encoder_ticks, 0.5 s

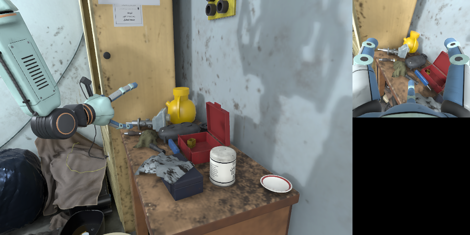R joints -23 15 139 133 73 -72, 367 353 898, 38 92 -7, 90 -39 -19, 142, tips 0 -82 147, 71 41 147, -71 41 147. Torso joints 84. Camera 563 -358 1084, -2 95 -32, 100 1 -4
1791,2219,3633,3561,2878,1225,142,0,-82,147,71,41,147,-71,41,147,84

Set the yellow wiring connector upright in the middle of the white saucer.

1779,2183,3655,3571,2869,1222,142,0,-82,147,71,41,147,-71,41,147,32
